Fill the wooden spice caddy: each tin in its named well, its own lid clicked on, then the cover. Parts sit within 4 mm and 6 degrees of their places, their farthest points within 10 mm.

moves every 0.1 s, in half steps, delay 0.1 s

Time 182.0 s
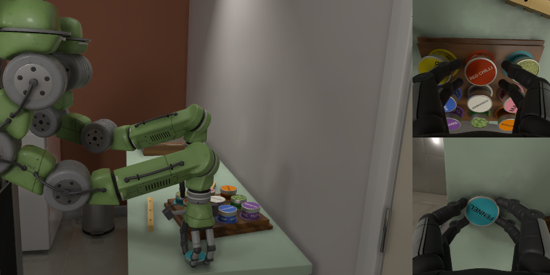C511 R498623473500600500464500593044t518471646i518531646m482531646r482471646e424571451 L493606534499600501463499593063t518540647i518460646m482460646r482540646e419561542

L479496550522500510500
L490514522
L497526503
L498530499
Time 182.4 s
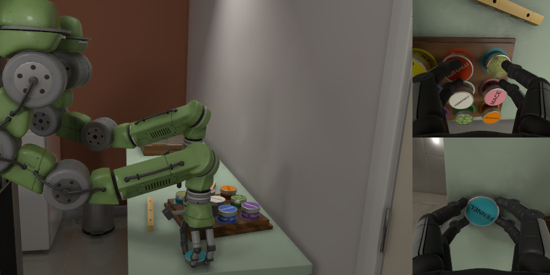C511 R498623473500600500464500593044t518471646i518531646m482531646r482471646e424571451 L489606543494599513463486592063t518540647i518461646m482460646r482540646e418562542

R499500497 L496534499i500498501m500499501
R500496500 L495540503
R501484503 Li500494503m500495503
R503470503 L494534506i500492503
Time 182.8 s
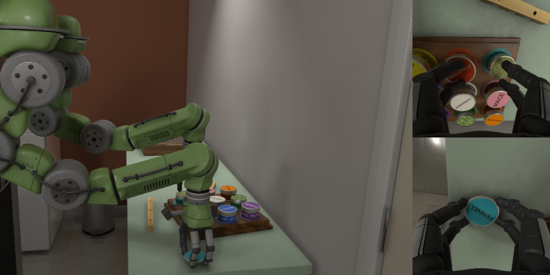C511 R497622472500600500464500593044t518471646i518531646m482531646r482471646e424570451 L490607542497599511463489592059t518540647i518465644m482465645r482540646e418564543

R505448504 L494522506i500491503m500492503
R503434510e511480504 L494510506i500490504m500491503
R497436541e515484511 L494494504i500490503m500491503e501500496
R489452576e511494510 L495482509i500490502m500492502e504492499
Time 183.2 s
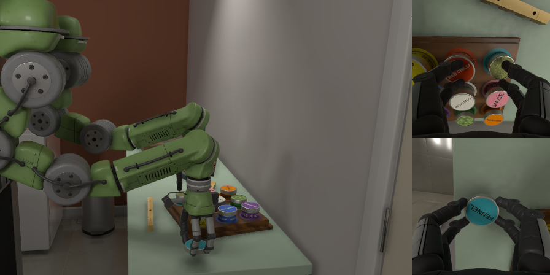C511 R498611474500600500464500593044t519471646i518531646m482531646r482471646e426567452 L489606543496599511463488592063t518540647i518461647m482461647r482540646e418563543

R484462596e520482528 L496474543504500501500e504494499
R483464600 L493472582500500500500i500501499m500501499
R481478601 L487486606498500499500i500505499m500504499
R482492604500498500500 L483500612496500499500i500505499m500504499
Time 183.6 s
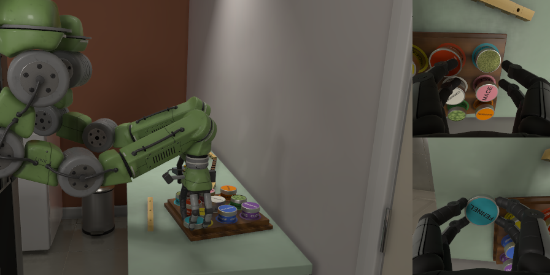C511 R495604493500600499464501593044t519471646i518531646m482531646r482471646e431564459 L489602554495599512463487592069t518540647i518455648m482456648r482540646e418562546

R481500606 L480508614m500503499
R484500604 L479510611499498497500
R484500604e523494552 L475510610499498497500i500501500
R482500602 L470508606
